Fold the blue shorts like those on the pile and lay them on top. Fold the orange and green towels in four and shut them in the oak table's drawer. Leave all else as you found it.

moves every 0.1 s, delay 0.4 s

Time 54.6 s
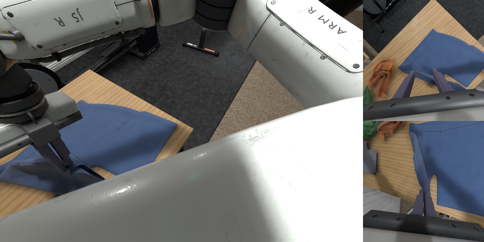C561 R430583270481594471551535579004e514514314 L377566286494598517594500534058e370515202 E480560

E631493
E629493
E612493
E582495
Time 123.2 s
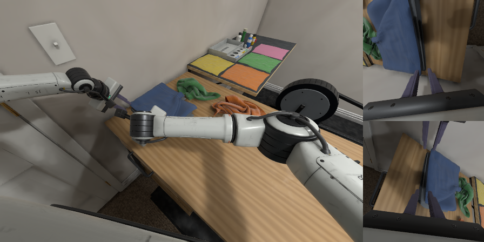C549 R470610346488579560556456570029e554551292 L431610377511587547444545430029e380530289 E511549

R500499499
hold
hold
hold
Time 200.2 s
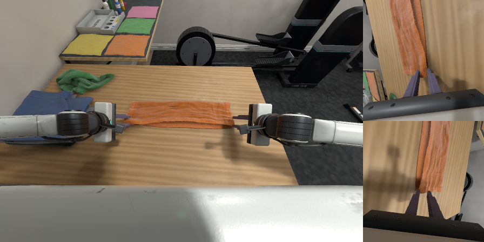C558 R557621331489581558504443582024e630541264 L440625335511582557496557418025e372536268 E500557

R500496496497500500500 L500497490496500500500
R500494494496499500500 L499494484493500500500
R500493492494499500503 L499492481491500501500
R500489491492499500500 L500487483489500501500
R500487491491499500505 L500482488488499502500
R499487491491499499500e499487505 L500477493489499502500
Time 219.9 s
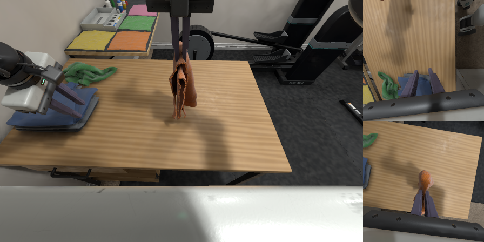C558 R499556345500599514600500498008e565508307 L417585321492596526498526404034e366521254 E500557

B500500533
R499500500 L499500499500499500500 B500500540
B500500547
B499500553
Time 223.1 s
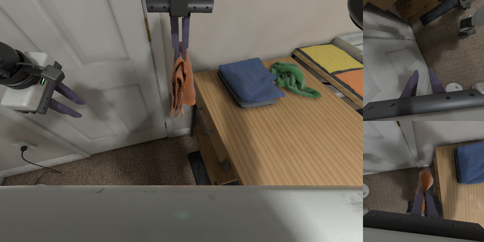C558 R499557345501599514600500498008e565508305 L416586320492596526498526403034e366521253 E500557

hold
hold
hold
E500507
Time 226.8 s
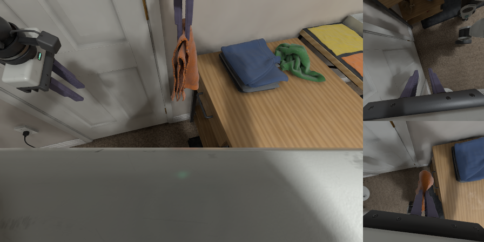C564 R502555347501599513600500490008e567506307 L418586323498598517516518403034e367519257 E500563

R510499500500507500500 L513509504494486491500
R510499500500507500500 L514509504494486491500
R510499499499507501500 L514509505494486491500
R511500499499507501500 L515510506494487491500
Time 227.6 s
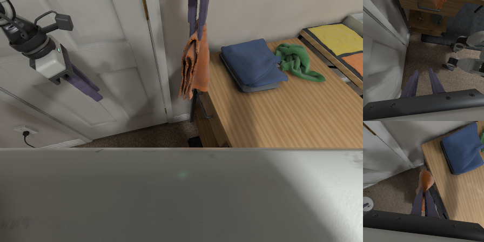C564 R510555347503599511596501472008e572506306 L428593327519598503554492417034e370520265 E500563

R512499499499507500500e509493495 L519512505494486491497
R512500498499507500500 L520511506494486491500
R512500498499507500500 L521512506494486492500
R512500498499507500500 L521512506494486492500
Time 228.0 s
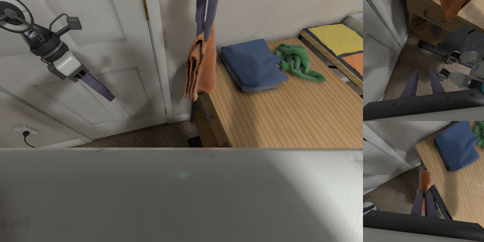C564 R516555347504599510592500461008e577505304 L437599330533595498570475433034e372522270 E500563

R512499498499507500500 L521512506494486491500
R512499498500507500500 L521512507494486491500
R513500498500507500500 L522512507495486491500
R514500498500508500500 L523513507495486491500
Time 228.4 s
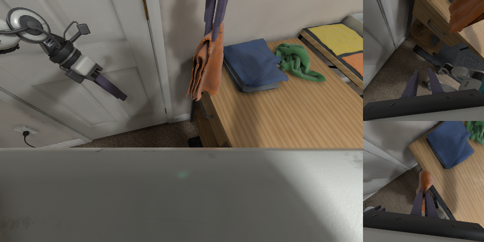C564 R520555346504600509588500453008e580504303 L445603332543590498577462450031e374524273 E500563

R514500498500509501500 L524515507495487492500
R516500497500512502500 L528518508497488493500
R517500496501514503500 L533520510500488493500
R517500496502514504500 L534521510501489494500
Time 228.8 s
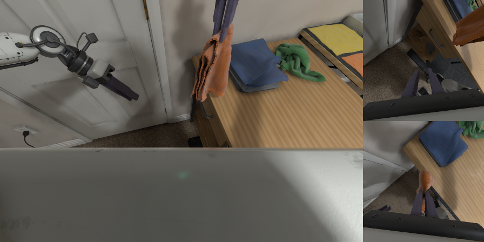C564 R526555345505600508583500444008e585504302 L454609335555583500580447470031e376528276 E500563

R516499495502513504500 L534520510500490494500e515512516
R516499495501512503500 L534520510500491495500e517511517
R516500495501512503500 L534520511501491495500e519513517
R515500494501511503500 L534521510501491495500e521515517
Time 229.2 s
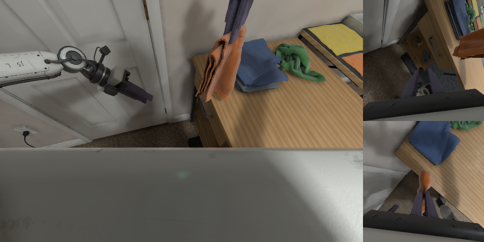C564 R533555344503600509572504430008e592504299 L467617339563577508577438487031e379534280 E500563

R515500494502511502500 L533521510501492495500e523515517
R515499494501511502500 L533520510500492496500e525514517
R515499494501510503500 L533520511500492496500e527512517
R515500493501510503500 L534520510501492496500
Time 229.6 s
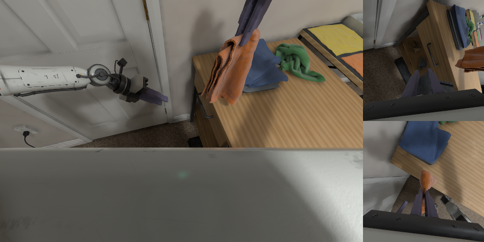C564 R540555342499599511557509419008e600506295 L482626343568572517573432497031e386540287 E500563

R515500493501510502500 L533520510501493496500
R514499494501509502500 L533520510500493496500
R514499494501509502500 L532520510500493496500
R512500495501508502500 L528517509500494497500
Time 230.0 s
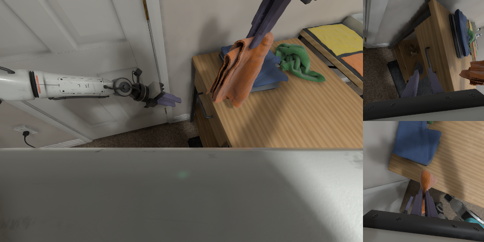C564 R546555339497599513544513411008e608507290 L497635348570567525568427506031e397546295 E500563

R510500495501507502500 L523514507500495497500
R507500497501505501500 L516510505501496498500
R505500498500503500500 L511507503500497499500
R502500499500502500500 L506503503
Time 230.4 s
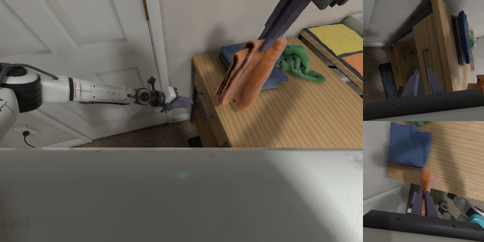C564 R553554336496599516530516406008e615508284 L512644352571562533562423513031e414555301 E500563

hold
hold
hold
hold
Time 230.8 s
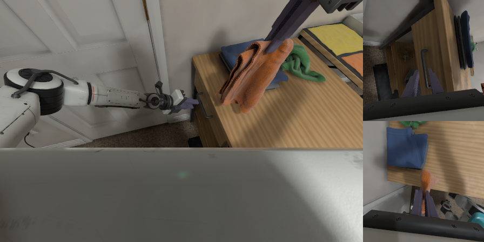C564 R556555335496599517524517405008e617509282 L518647354571561536560421516031e420558301 E500563

hold
hold
hold
hold
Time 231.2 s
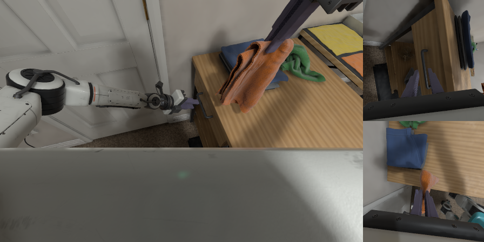C564 R555555335496599517524517405008e617509282 L518647354571561536560421516031e420558301 E500563

hold
hold
hold
hold
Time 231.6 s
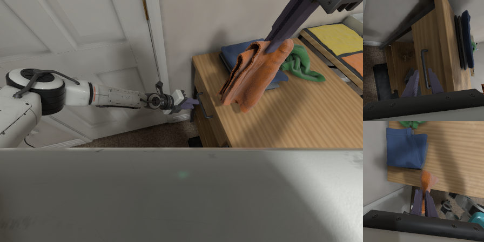C564 R555555335496599517524517405008e617509282 L518647354571561536560421516031e420558301 E500563

hold
hold
hold
hold
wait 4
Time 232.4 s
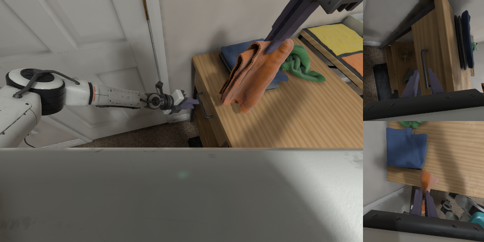C564 R555555335496599517524517405008e617509282 L518647354571561536560421516031e420558301 E500563

L504503501
L509506503
L514510504501499500500
L517512506501499500497
L518513506
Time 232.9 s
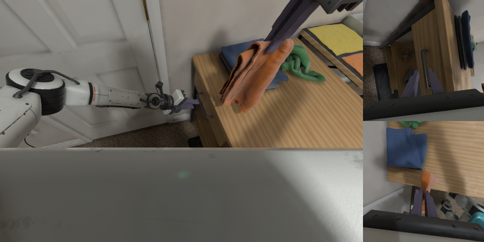C564 R555555335496599517524517405008e617509282 L519648354571561536560421516031e421559301 E500563

L517513506500499500494
L514511505
L510508505
L504504504
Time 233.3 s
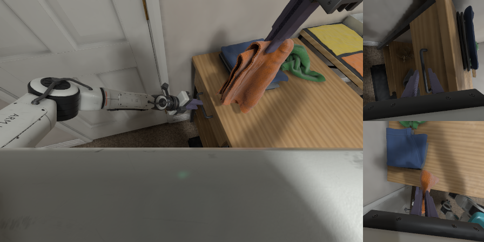C564 R555555335496599517524517405008e617509282 L525652356571561537560421515031e426563300 E500563

L501501501
hold
L500500500500500500492
hold
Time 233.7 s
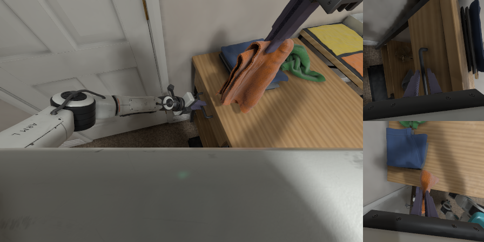C564 R555555335496599517524517405008e617509282 L530656358570561537560421516025e433572297 E500563

hold
hold
L500500500500500500492
hold
hold
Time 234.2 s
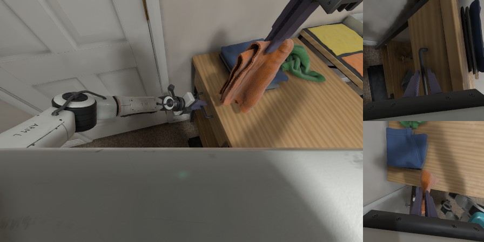C564 R555555335496599517524517405008e617509282 L530656359570561537560421516020e433572297 E500563

L500500500500500500494
L500500500500500500494
hold
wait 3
L496500499
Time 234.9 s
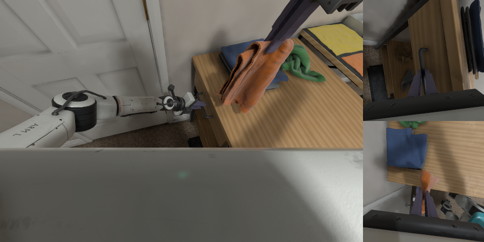C564 R555555335496599517524517405008e617509282 L530656359570561537560421516012e433572297 E500563

L491500498
L483500496
L475500493
L470500492
L470500492
L469500492
L468500492
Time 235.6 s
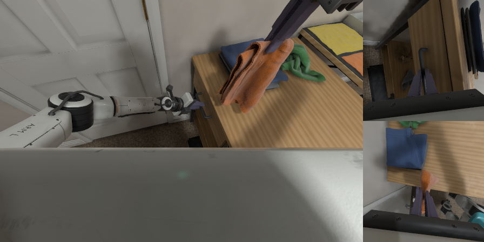C564 R555555335496599517524517405008e617509282 L526656357571560537559421516012e428571296 E500563

L468500491
L468500491
L468500492
L468500491
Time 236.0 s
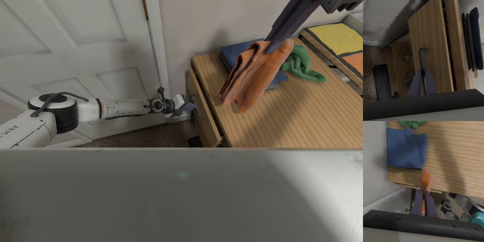C564 R555555335496599517524517405008e617509282 L517656355571560537559421516012e421571295 E500563

L468500491
L468500491
L468500491
L467500491
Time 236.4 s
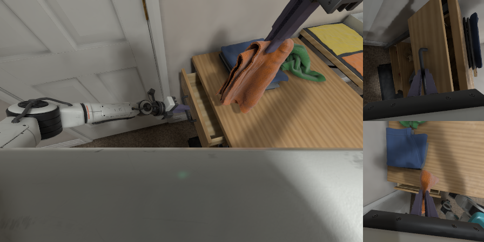C564 R555555335496599517524517405008e617509282 L507656352571560537559421516012e411572290 E500563

L467500491
L467500491
L468500491
L468500491
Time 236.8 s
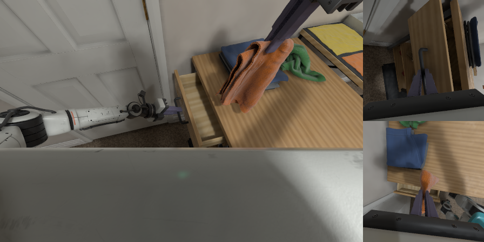C564 R555555335496599517524517405008e617509282 L496656349571560537559421516012e402573284 E500563

L471500492
L475501493
L479501494
L482501495
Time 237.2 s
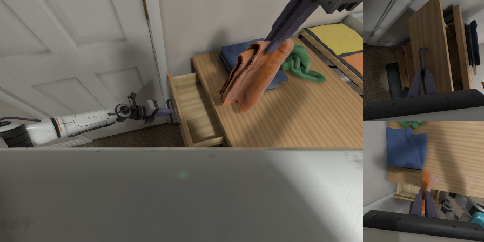C564 R555555335496599517524517405008e617509282 L486656346571560537559421516012e395574277 E500563

hold
hold
hold
hold
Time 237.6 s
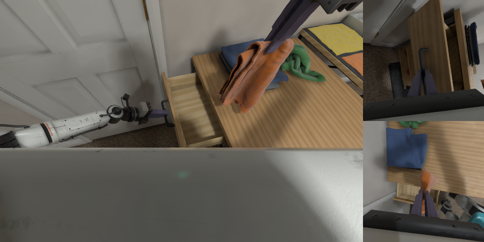C564 R555555335496599517524517405008e617509282 L480656345571560537559421516012e391574272 E500563

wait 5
L490501497
L489501497
L488501497
L488500497
L488500497
L489500497
hold
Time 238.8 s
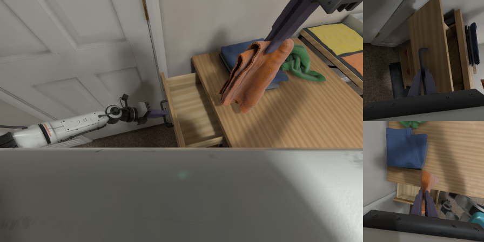C564 R555555335496599517524517405008e617509282 L479656345571560537559421516012e390574271 E500563

hold
L488500497
L485500496
L484500496
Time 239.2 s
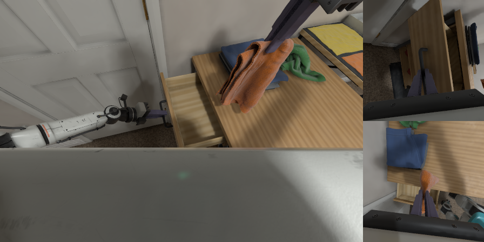C564 R555555335496599517524517405008e617509282 L478656344571560537559421516012e390574271 E500563

L485500496
R500499499 L485500496
L485500496
L487501496
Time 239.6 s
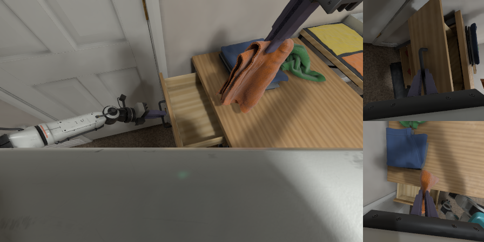C564 R555555335496599517524517405008e617509282 L476656344571560537559421516012e389574270 E500563

hold
hold
L487501496
L484500495
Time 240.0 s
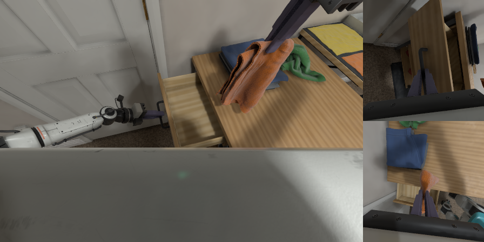C564 R556555335496599517524517405008e617509282 L474656343571560537559421516012e388574268 E500563

L482500495
L483500495
L486500496
hold
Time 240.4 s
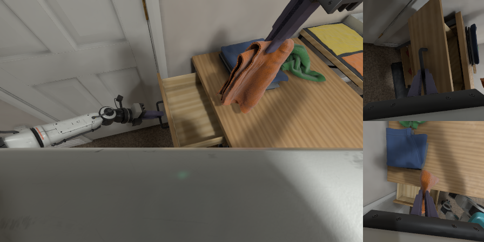C564 R556555335496599517524517405008e617509282 L473656343571560537559421516012e387574268 E500563

hold
L487500496
L484500495
L482500495
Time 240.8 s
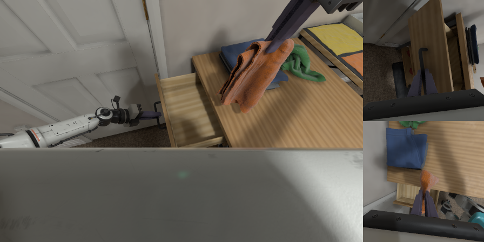C564 R556555335496599517524517405008e617509282 L470656342571560537559421516012e386574266 E500563

L483500495
L485500496
hold
hold
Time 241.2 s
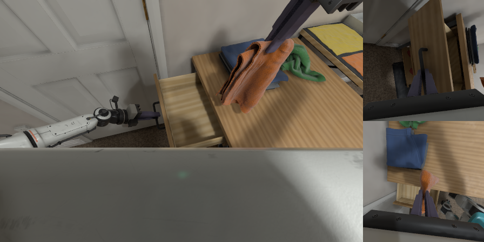C564 R556555335496599517524517405008e617509282 L468656342571560537559421516012e385573265 E500563

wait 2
L491500497500500501507
L492500498500500501510
L492500498500500501507
L494500498500500501513
L501500500
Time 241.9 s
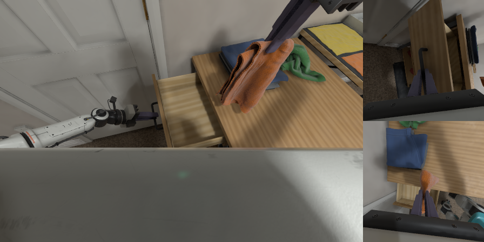C564 R556555335496599517524517405008e617509282 L466656341571560537559421516012e384573264 E500563

hold
hold
hold
hold
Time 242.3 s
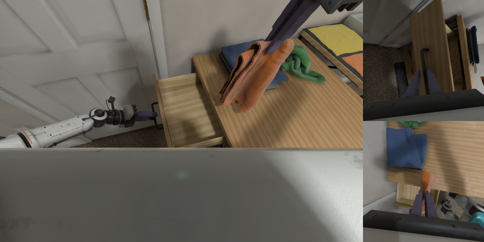C564 R556555335496598517524517405008e617509282 L465656341570561537559421516025e384573264 E500563

hold
hold
R494499500 L499499500
R488499500501500501500 L496499499
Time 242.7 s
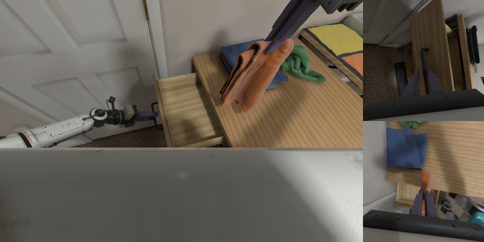C564 R556555335496599517524517405008e617509282 L465656341570561537560421516028e384573264 E500563

R480500500 L493499497
R475500500502500501500 L491498496500500500503
R471500501 L490496496
R468500502502500501500 L489494495500500500504
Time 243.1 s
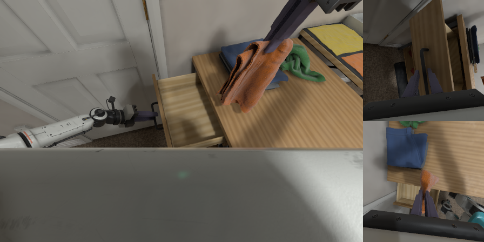C564 R553554335496598517524518405008e616509283 L464656341570561537560421516028e384572264 E500563

R467500504503500501500e480491514 L488492495
R467499505503499501500 L492490495500500500506
R468499507503499501500 L494488495
R468500510503500501500 L496485495500500501500
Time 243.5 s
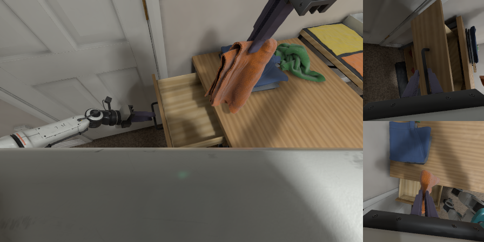C564 R541555335495598519525520405008e609507289 L460654339570561537560421516028e381571261 E500563

R468501512504500502500 L498480496500500502500
R470503513504500502500 L499475496499500503500
R473504513504500501500 L500471496499500504500e489475503
R475504513504500501500 L500469496499500504503e489474501
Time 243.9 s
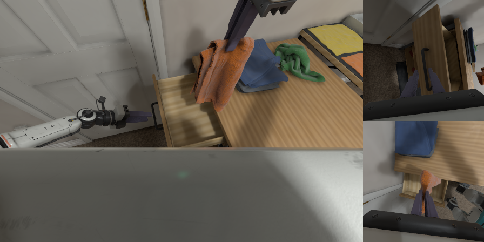C564 R529555338494597523525523406008e602504293 L457650337570561537560422516034e378568259 E500563

R478505513503500501500 L500469495499500503500e491475501
R481506514503500501500 L500468496499500503500
R484506515503500501500 L501468496498500503500
R486506516503500501500 L501468496498500503500
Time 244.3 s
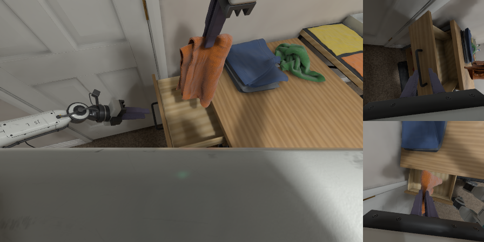C564 R516556343493596527525528407008e592503299 L457639335567565537564425517034e373557260 E500563

R488507517503500501500 L501468496499501503500
R491508519503500501500 L501468497499501503503
R493508520503500501500 L502468497499500503500
R494509521503500501500 L504468497499500504500
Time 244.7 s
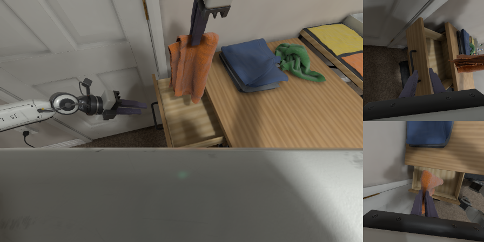C564 R507559350492595531525532408008e582505303 L457623333563569536568429518037e369545259 E500563

R494510521503500501500 L505468498499500504500
R495510521503500501500 L506469499499500503500
R494512521503500501500 L507469499499500503500
R494513522504500501500 L508469499499501504504
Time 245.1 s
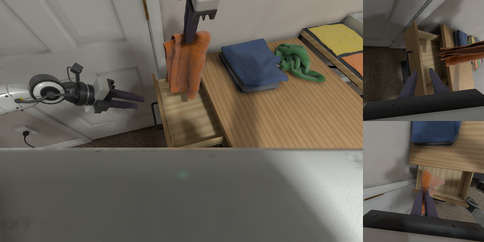C564 R504562358491594534524535409008e579507305 L458611332560572535571432519040e367541257 E500563

R494516523504500501500 L508471499498500504500
R494518524503500501500 L507475499498500504505
R493521524503500501500 L504483500499500504500
R493522523503500501500 L502491500499500503500
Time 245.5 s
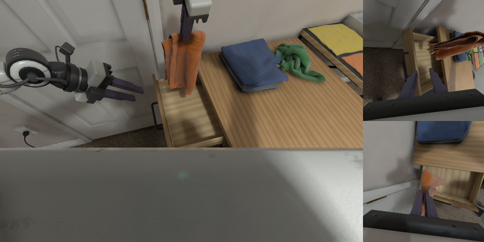C564 R501568368490592537524539411008e574511307 L461595332555577534576438520040e368537259 E500563

R494525520503500501500 L501497500
R495526519
R496527516502500501500
R497528515503500500500
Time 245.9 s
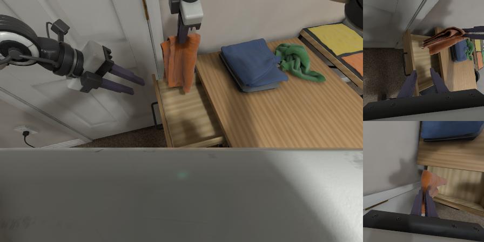C564 R498577378489591540523542412008e568517309 L462587331550581532579443522045e369535264 E500563

R497525512
R497520509
R498514506501500501500
R499510503
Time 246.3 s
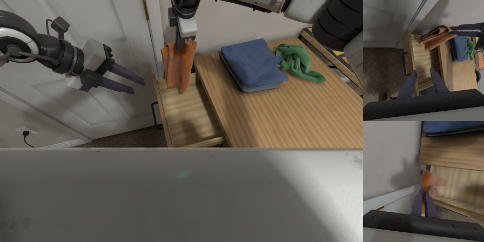C564 R496589386488590543523544413008e563525310 L463587331550581532579443522045e369535264 E500563

R500505502
R500501501501500500500
R500500500
hold
